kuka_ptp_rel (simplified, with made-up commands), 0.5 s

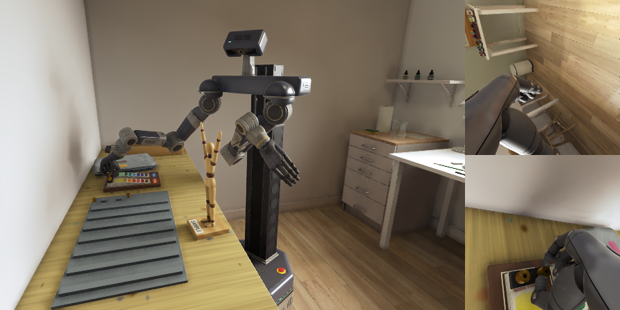R joints 53 46 -61 80 5 -91 71, 539 -425 52, 0 0 -100, 41 -91 0, 5, tips 17 33 106, 18 63 108, 6 44 67, -10 40 59, -22 40 53. L joints -69 45 81 135 -95 -94 -35, 199 342 185, -70 29 -65, -58 -76 29, 96, tips 15 12 123, 21 -106 124, 4 -106 125, -13 -107 122, -28 -104 102. Torso joints 515. Base. Camera 1057 882 533, -70 -66 -27, -69 72 1

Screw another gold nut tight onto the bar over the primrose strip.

R: PTP_REL {A1 16.85, A2 2.52, A3 -4.95, A4 0.25, A5 36.46, A6 25.15, A7 -64.03}
R: GRIP(7.4)
R: SET_index({index_x -1.0, index_y 0.6, index_z 0.1})
R: SET_middle({middle_x 0.0, middle_y 0.0, middle_z 5.6})
R: SET_ring({ring_x 0.1, ring_y 0.5, ring_z 3.2})
R: SET_little({little_x -0.3, little_y 0.0, little_z 1.9})
L: PTP_REL {A1 0.03, A2 -0.07, A3 0.16, A4 -0.16, A5 0.17, A6 0.04, A7 0.13}
